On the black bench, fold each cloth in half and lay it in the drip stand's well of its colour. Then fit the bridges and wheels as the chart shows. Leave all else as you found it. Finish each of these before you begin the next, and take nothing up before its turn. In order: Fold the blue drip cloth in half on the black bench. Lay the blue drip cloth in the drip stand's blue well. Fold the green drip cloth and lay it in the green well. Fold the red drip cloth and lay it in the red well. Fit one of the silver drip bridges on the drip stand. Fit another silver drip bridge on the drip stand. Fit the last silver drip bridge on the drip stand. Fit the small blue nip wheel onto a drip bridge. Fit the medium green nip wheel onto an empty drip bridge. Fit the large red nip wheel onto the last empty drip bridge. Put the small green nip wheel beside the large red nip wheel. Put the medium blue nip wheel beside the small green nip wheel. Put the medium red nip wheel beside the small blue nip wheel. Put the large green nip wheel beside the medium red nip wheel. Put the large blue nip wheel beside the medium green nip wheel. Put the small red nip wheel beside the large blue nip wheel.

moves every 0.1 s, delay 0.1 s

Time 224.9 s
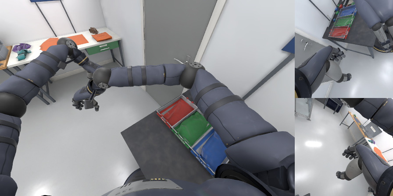C551 R429602320486599501401486507060t515509624i521584625m504584625r487584622l472586609e538558325 L430602362486599501401486507060t515491624i521416625m504416625r487416622l473414609e391563289 E492550

B494500549
L502500501 B494500542
B495500534
L502499501 B497500526
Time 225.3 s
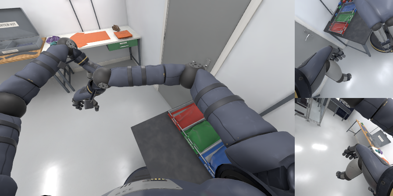C551 R429602320486599501401486507060t515509624i521584625m504584625r487584622l472586609e539558325 L430602362486599501401486507060t515491624i521416625m504416625r487416622l473414609e393563291 E492550

R502500501 B498500517
L502500501 B499500508
B496500499
B486500490
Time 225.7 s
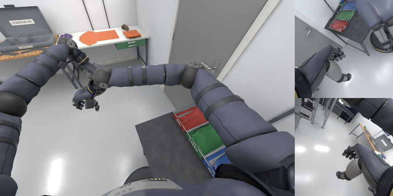C551 R429602320486599501401486507060t515509624i521584625m504584625r487584622l472586609e540558324 L431602362486599501401486507060t515491624i521416625m504416625r487416622l473414609e394563292 E492550

B473500479
R502497495 L502497495500500500500 B461501469
R503496493501501500500 L504495493 B451502461
R504497493 B444502456
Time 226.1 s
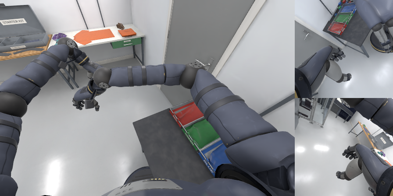C551 R430603319486599500401486507060t515509624i521584625m504584625r487584622l472586609e543558319 L431603361486599500401486507060t515491624i521416625m504416625r487416622l473414609e396562289 E492550

R503498495 B439503454
B436503453
B437503454
B442502458
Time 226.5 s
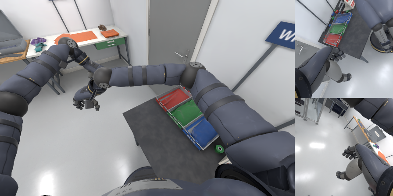C551 R429602320486599501401485507060t515509624i521584625m504584625r487584622l472586609e542558321 L431602363486599501401486507060t515491624i521416625m504416625r487416622l473414609e395563292 E492550

B448502462
B456502468
B467501475
B479501486
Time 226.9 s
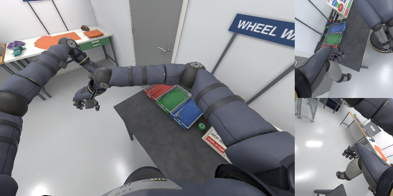C550 R429602321486599501401485507060t515509624i521584625m504584625r487584622l472586609e541558324 L431602363486599501401486507060t515491624i521416625m504416625r487416622l473414609e394563294 E492550

R497502503 L497503504 B492500494
B505500494
B517500486
L500502503 B529500474
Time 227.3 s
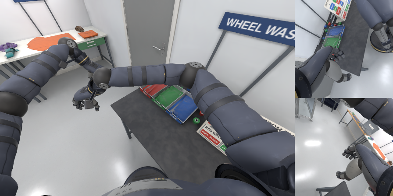C550 R429602320486599502401486507060t515509624i521584625m504584625r487584622l472586609e541558327 L431602363486599501401486507060t515491624i521416625m504416625r487416622l473414609e394563296 E492550

R503501505 L503501504 B539499463
B547498455
B553498449
L502501502 B558497447
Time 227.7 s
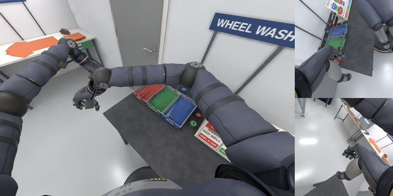C551 R430602320486599501401486507060t515509624i521584625m504584625r487584622l472586609e542558327 L431602363486599501401486507060t515491624i521416625m504416625r487416622l473414609e395563299 E492550

B560497445
B559497447
B555498450
B550498454
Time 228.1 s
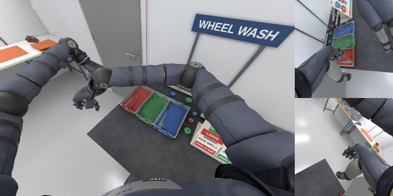C551 R430602320486599501401486507060t515509624i521584625m504584625r487584622l472586609e542558326 L431603362486599501401486507060t515491624i521416625m504416625r487416622l473414609e395562297 E492550

B543498460
L500498497 B534499468
B522499480
L498498495 B511499490
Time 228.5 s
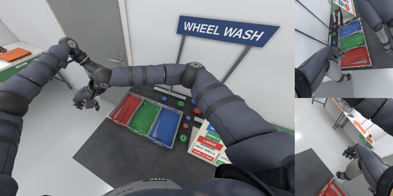C551 R429602320486599501401486507060t515509624i521584625m504584625r487584622l472586609e540558324 L431603362486599500401486507060t515491624i521416625m504416625r487416622l473414609e394562293 E492550

R499498494
hold
hold
hold
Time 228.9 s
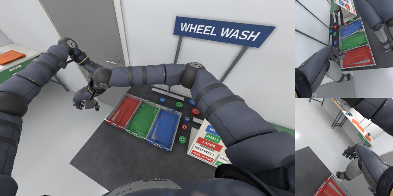C551 R429602320486599501401486507060t515509624i521584625m504584625r487584622l472586609e540558325 L431602362486599501401486507060t515491624i521416625m504416625r487416622l473414609e394563293 E492550

hold
R509502505500503500500t500506500i500494500m500494500r500494500l500494500 L494501504500499499500
R519502506500507500500t500503500i500495500m500495500 L486500504500498499500
R530503509500512499500t500507500i500497500m500498500r500494500l500495500 L478500505499496498500
